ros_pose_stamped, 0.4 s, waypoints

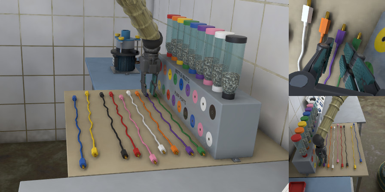R 879 -422 40, 3 5 -100, 82 -57 -1, 24. Base. Camera -253 -1354 503, 73 61 -32, 66 -75 5
pose: {position: {x: 0.8787, y: -0.4219, z: 0.0396}, orientation: {x: -0.887, y: -0.461, z: -0.025, w: 0.017}}
gripper: {position: 0.0244}
base: {forward: 0.0000, left: 0.0000, turn_left: 0.000}

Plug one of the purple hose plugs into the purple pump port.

pose: {position: {x: 0.8782, y: -0.4228, z: 0.0196}, orientation: {x: -0.886, y: -0.464, z: -0.026, w: 0.016}}
base: {forward: 0.0000, left: 0.0000, turn_left: 0.001}
